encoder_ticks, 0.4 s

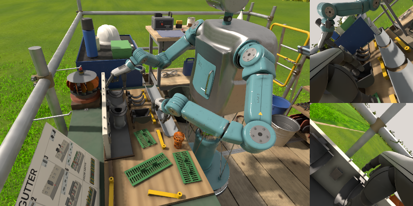R joints 44 22 -39 105 9 -78 38, 588 -137 941, 25 0 -97, 97 8 25, 61, tips 16 -4 125, 15 100 125, 6 45 62. L joints 36 51 -45 118 83 -53 -35, 400 117 903, 6 -25 -97, -23 94 -26, 63, tips 15 -7 125, 21 -86 125, 4 -86 125. Torso joints 312. Base. Camera 616 786 1456, -22 -79 -57, -97 25 4
2544,2300,1605,3243,2153,1163,2484,61,16,-4,125,15,100,125,6,45,62,2457,2631,1542,3388,2996,1450,1654,63,15,-7,125,21,-86,125,4,-86,125,312,0,0,2048

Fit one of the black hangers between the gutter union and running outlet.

2568,2305,1602,3254,2173,1137,2488,62,16,-6,124,15,100,126,6,43,70,2457,2631,1542,3388,2996,1450,1654,64,15,-7,125,21,-86,125,4,-86,125,312,0,0,2048
